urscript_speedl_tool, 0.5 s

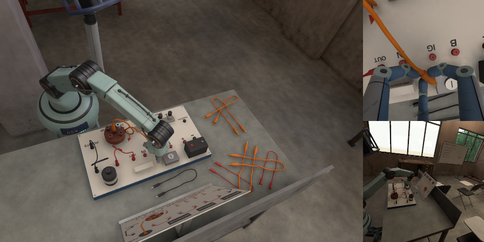R -14 977 569, -6 97 25, 95 13 -28, 14, tips 0 -15 131, 15 8 131, -12 6 131. Base. Camera 1047, 8 79 61, 99 -10 0

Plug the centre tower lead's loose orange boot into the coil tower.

speedl(in_tool([0.001, 0.000, -0.008, 0.00, 0.00, 0.00]), a=5)
rq_move(254)
set_thumb([0.000, 0.005, -0.002])
set_index([-0.004, 0.004, 0.000])
set_middle([0.000, -0.010, -0.003])
set_base([0.000, 0.000, 0.000])
